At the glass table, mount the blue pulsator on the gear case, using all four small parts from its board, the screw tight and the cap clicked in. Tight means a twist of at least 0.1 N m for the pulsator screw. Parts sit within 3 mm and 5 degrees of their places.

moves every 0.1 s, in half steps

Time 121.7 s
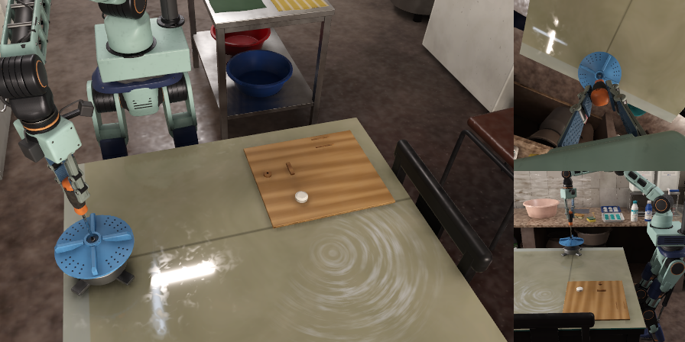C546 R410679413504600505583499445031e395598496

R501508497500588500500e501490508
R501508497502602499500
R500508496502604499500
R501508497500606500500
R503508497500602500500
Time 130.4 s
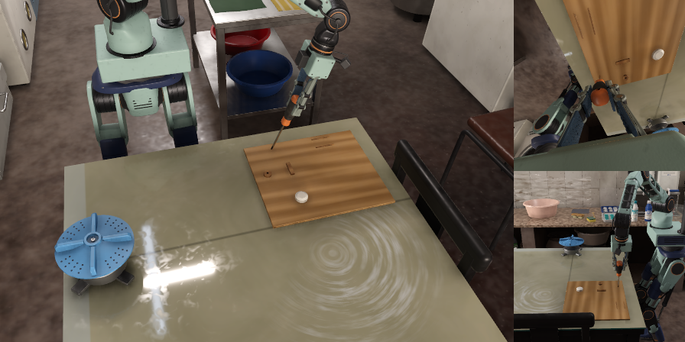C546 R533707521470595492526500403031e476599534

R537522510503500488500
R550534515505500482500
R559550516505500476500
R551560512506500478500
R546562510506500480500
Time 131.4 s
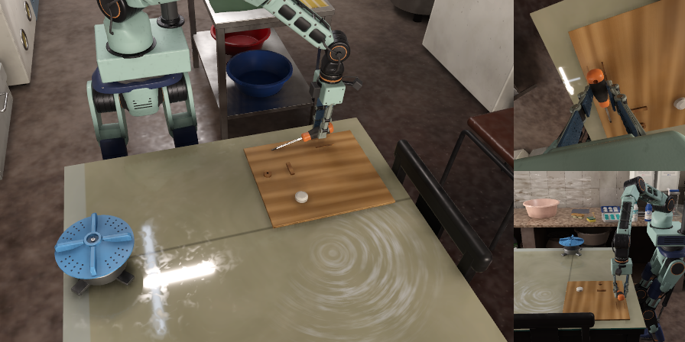C546 R554734527496600499526500403032e484614530

R510546502502500490500
R504530500501500493500
R502518499
R500510500
R500506500
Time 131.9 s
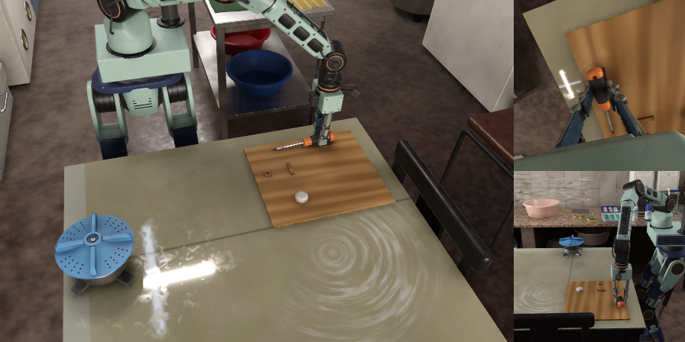C546 R555740527499600500526500403031e485618530

hold
hold
R500502500501500497524
hold
hold
hold
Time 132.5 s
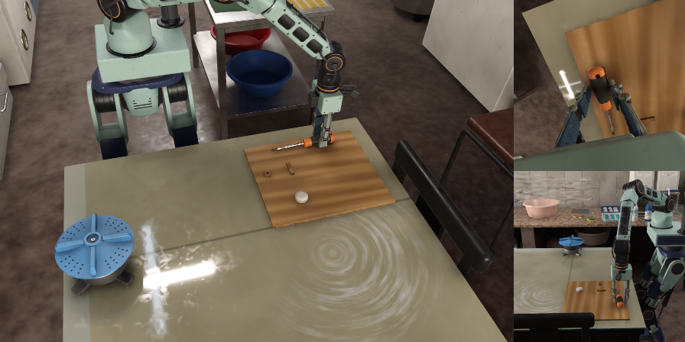C546 R555740527499600500526500403049e485618529

hold
hold
hold
hold
R500486500
R499472498
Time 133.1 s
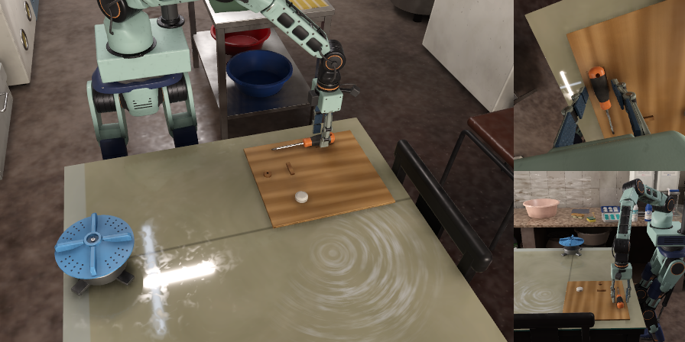C546 R555738527500600500526500403055e484617529

R499450492500504500500
R494438481500512500500
R485442450500524500500
R475458417500534500500
R467478394503546501500
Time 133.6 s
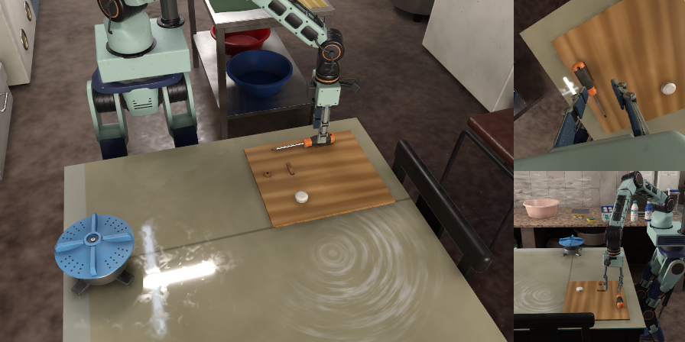C546 R551725514500600500505500400055e478608526

R464492389501554502500
R464498387500558500500
R464500387500558500500
R464502383500558500500
R465508391500552500500
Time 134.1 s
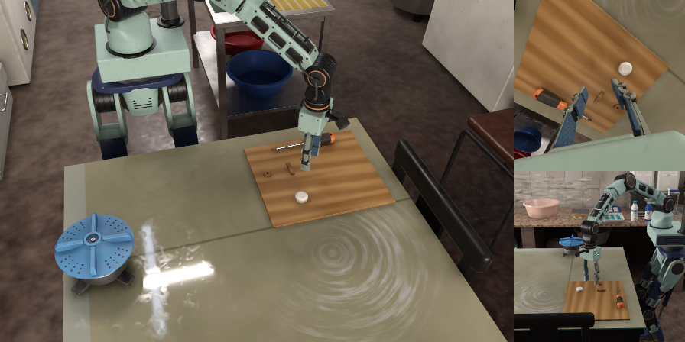C546 R541725483500600501453501412055e472610516

R467520401498542501500
R475530417498530501500
R485532450500516500500
R492528477
R498516495
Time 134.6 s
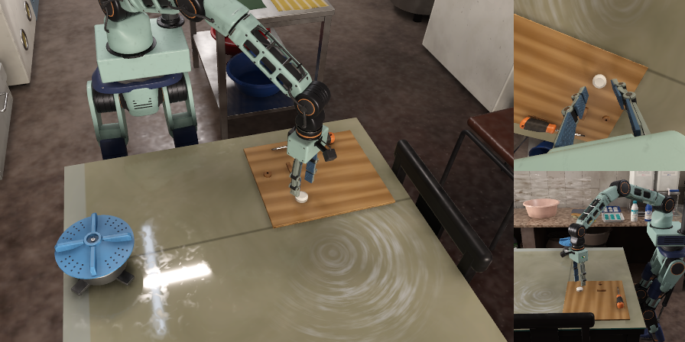C546 R536732468500600501437501422055e471620509

hold
hold
hold
hold
R502510499
R502522499
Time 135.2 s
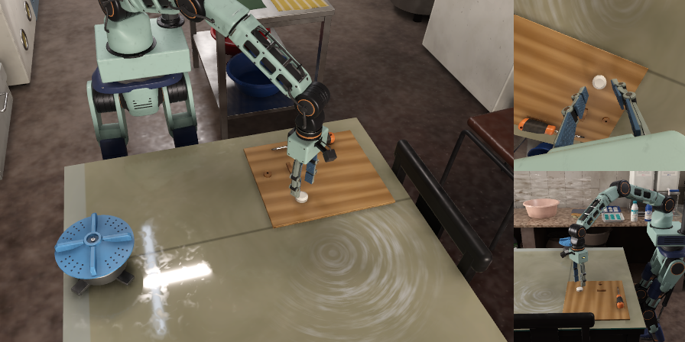C546 R536733468500600500437500422055e471620509

R502534499
R502538499
R502530499
R499520498
R499508498
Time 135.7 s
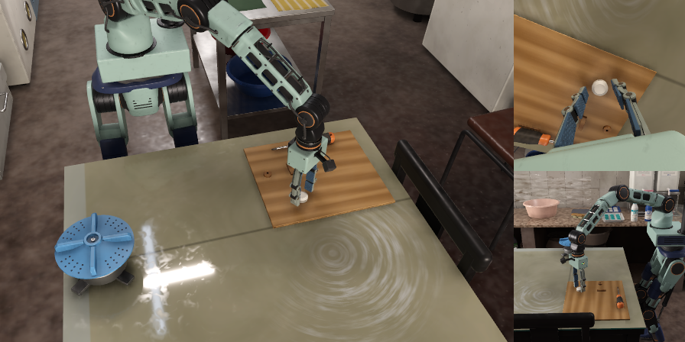C546 R536740468500600500437500422055e473626508

hold
hold
R500500500500500500460
R500500500500500500460
R500500500500500500460
R500500500500500500460
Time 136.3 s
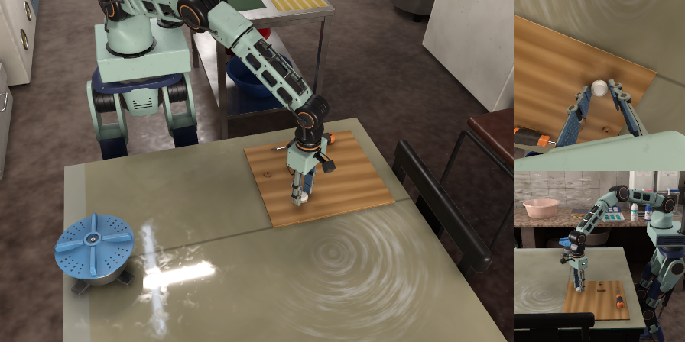C546 R536741468500600500437500422035e472626508

R500500500500500500464
hold
hold
hold
R500486500
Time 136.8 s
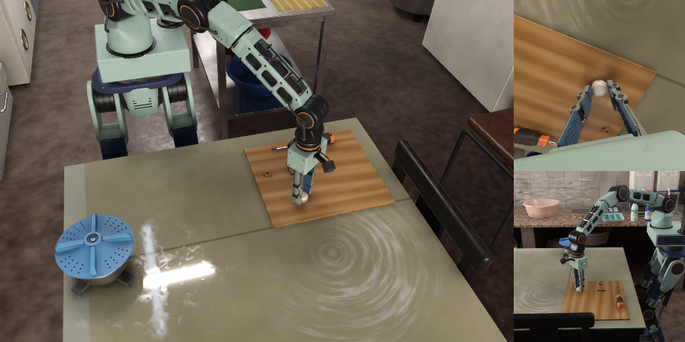C546 R536741468500600500437500422034e472626508

R497468499
R483448492500504500500
R462436484500506500500e464444492
R433440471500512500500
R405450459500516500500
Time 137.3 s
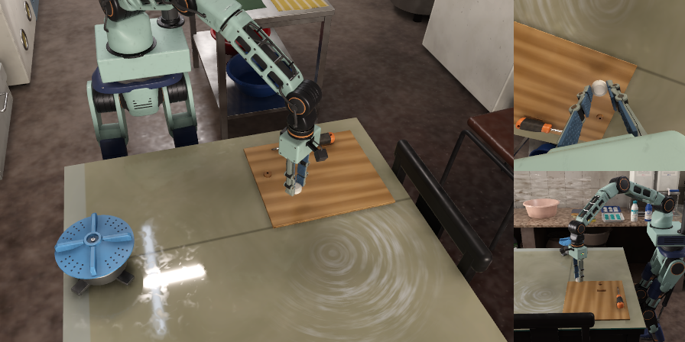C546 R528728464501600499433500425034e465614507

R391462452503518501500
R390468452503520501500
R387472451501524502500
R387472451501526502500
R387472451501526502500
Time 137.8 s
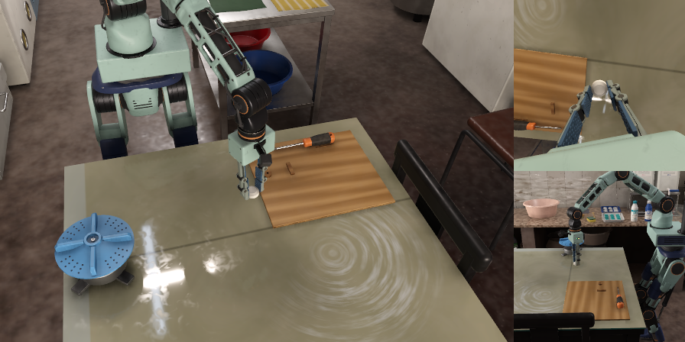C546 R498719451501600500420501441034e447600504

R386472449501526502500
R388472449501526502500
R389472451500526500500
R387474451500528500500
R386474449500528500500
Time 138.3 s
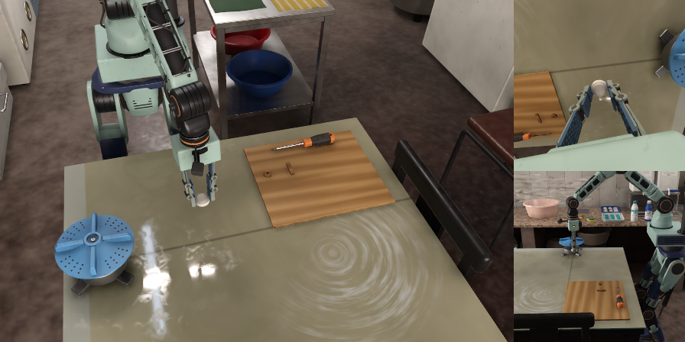C546 R471712439501600500408501460034e432593502

R386478449501526502500
R388482449501524502500
R386486449500524500500
R384490450500524500500
R384496450498522501500
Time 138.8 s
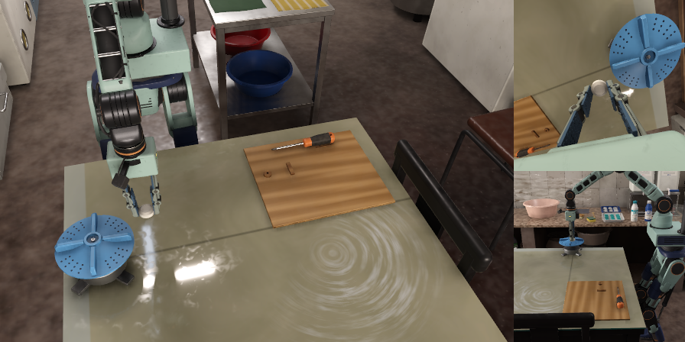C546 R436707424501600500401501485034e418594499

R386502449498518501500
R397506454500514500500
R406510460500512500500
R438516473498508501500
R468518486
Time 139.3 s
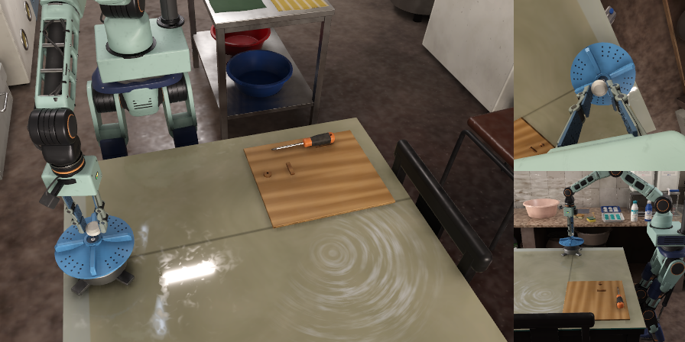C546 R411709413501600500400501498034e407601493

R486512493
hold
hold
R503500501
hold
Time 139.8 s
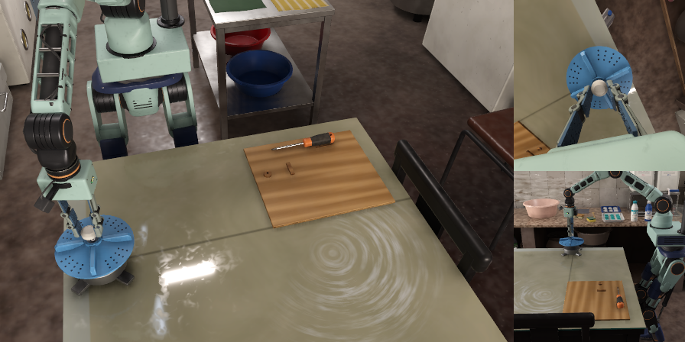C546 R409710412501600500400501498034e407603492

hold
hold
R502502499
R503506501
R501512502
R501516502
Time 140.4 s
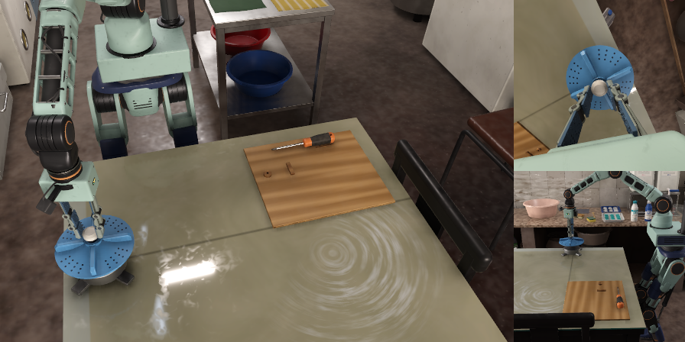C546 R409712413501600500400501498034e407603492

R501518502
R500520500
R500520500e493510494
R502518499
R502518499
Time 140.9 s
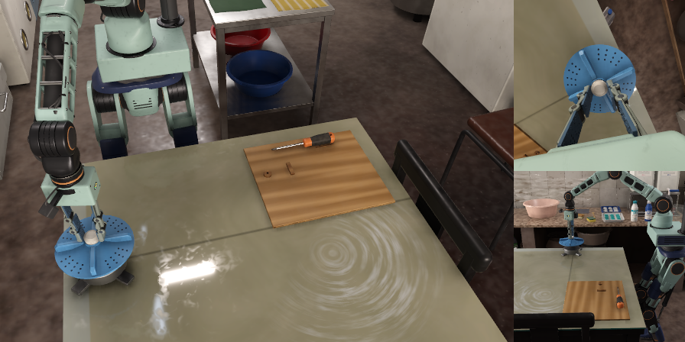C546 R409715413500600500400500498034e406605491

R502520499
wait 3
R502518499
R502512499
R502508499
R502502499
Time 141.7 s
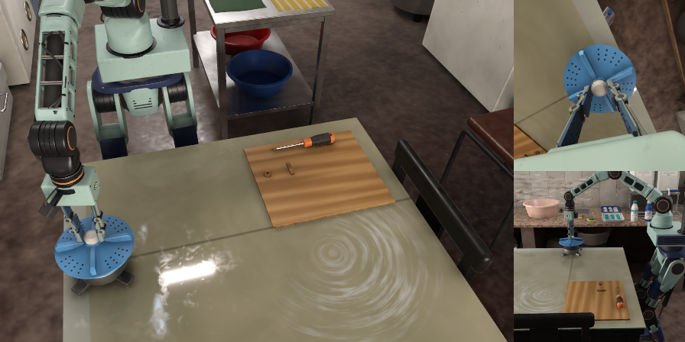C546 R409715413500600500400500498034e406605491

R502498499
R502496499
R502494499
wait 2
R502494499500500500519
hold
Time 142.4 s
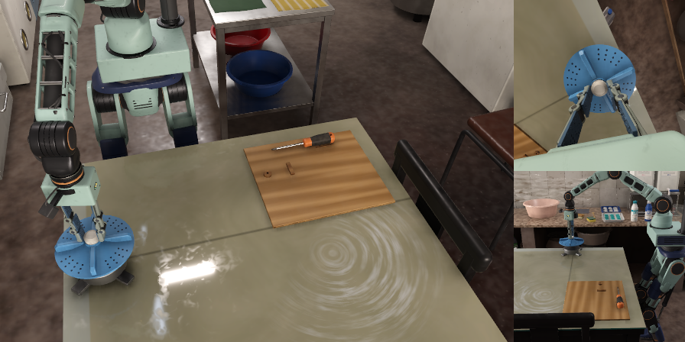C546 R409715413500600500400500498034e406604491

hold
hold
hold
hold
hold
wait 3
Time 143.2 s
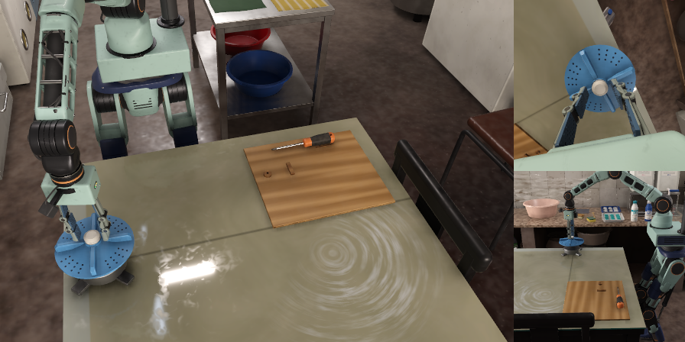C546 R409714413500600500400500498053e406604491

R498500501
hold
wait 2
R500490500
R501476502
R500452504
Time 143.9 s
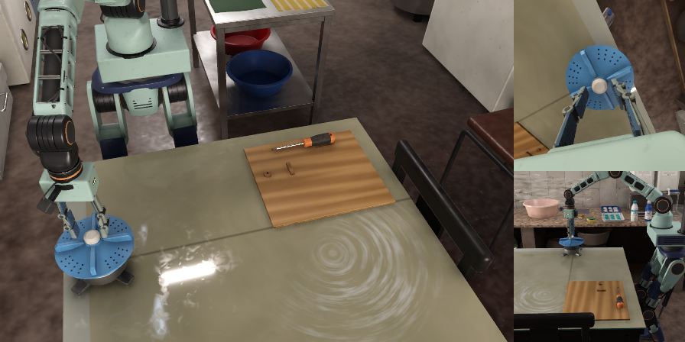C546 R409711413500600500400500498053e406603492

R500434511
R500422530
R501426552
R499440564
R499456564
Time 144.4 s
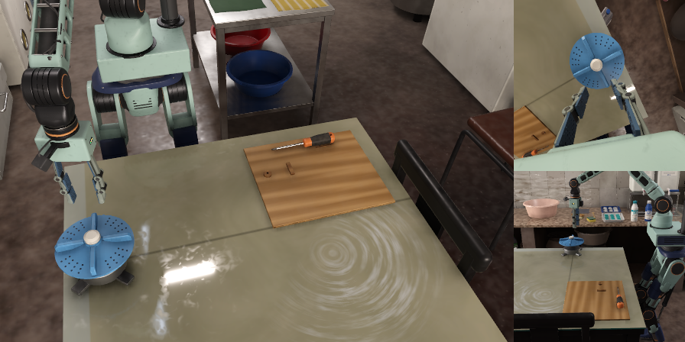C546 R409693423500600499400500498053e406588504

R499474548
R500484530
R501494513
hold
R500500500
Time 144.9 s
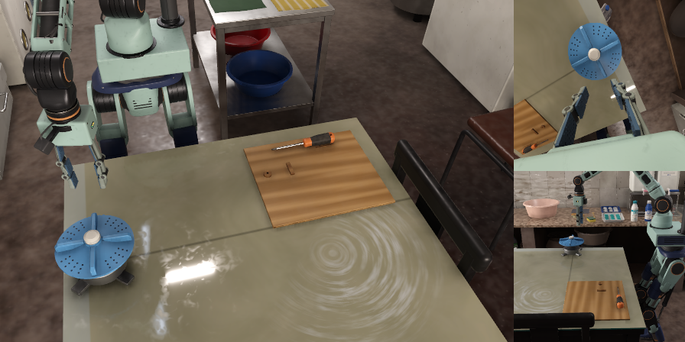C546 R409689430501600499400500499053e406582510

hold
hold
hold
hold
hold
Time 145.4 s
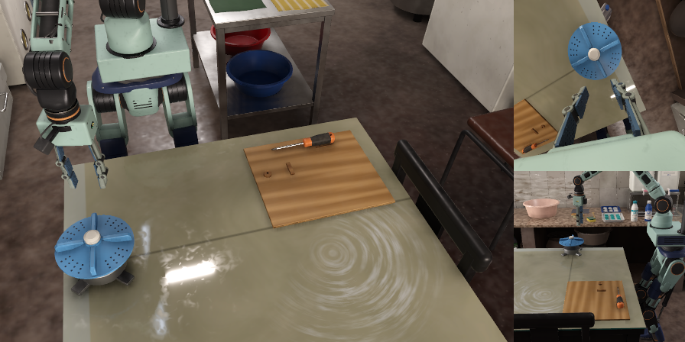C546 R409689430501600500400501499053e406582510

hold
hold
hold
hold
hold
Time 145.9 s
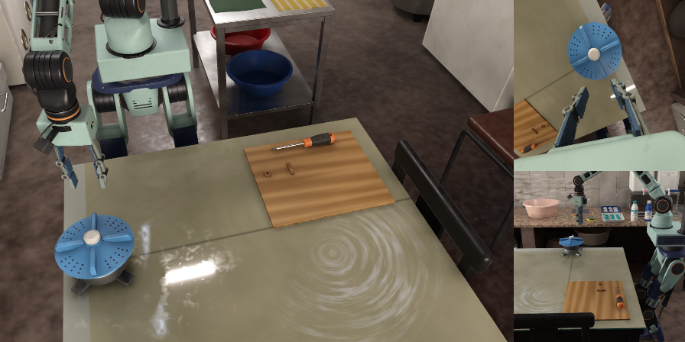C546 R409689430501600500400501499053e406582510

done
